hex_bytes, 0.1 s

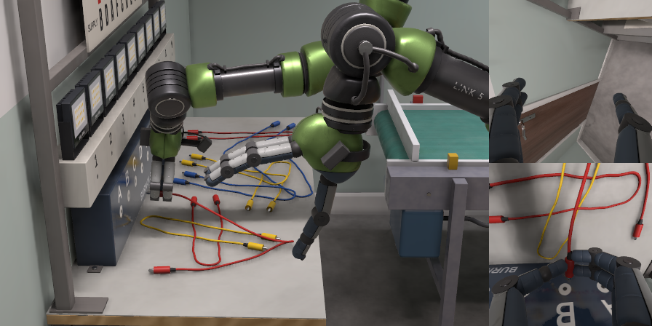R -165 570 1270, -11 99 -6, 6 -6 -100, 4, tips 0 -12 126, 12 9 129, -12 9 130. L 13 384 813, -71 70 -4, 70 71 4, 126, tips 0 75 145, 12 -74 147, -12 -74 147. Base. Camera 645, -1 37 93, 100 2 0

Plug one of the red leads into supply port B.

7CA7F881F800800800FFF800800800800800800800800800800800800800800800000800800800800800800800800800800800800
